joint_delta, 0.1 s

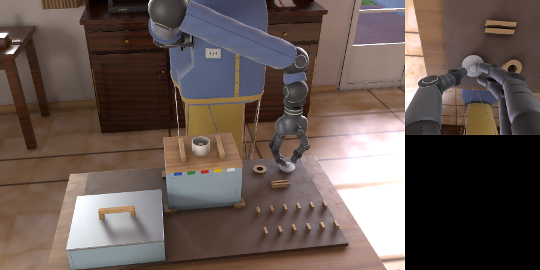R joints 116 4 -114 106 -63 18 -80, 652 151 55, 1 0 -100, 1 -100 0, 22, tips 0 -23 176, 15 21 178, -15 21 178. Torso joints 507. Base. Camera 1802 -281 893, -84 9 -53, 11 99 -1

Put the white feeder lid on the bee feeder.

R492500496498503497497501t500500500i500500500m500500500 B500500500
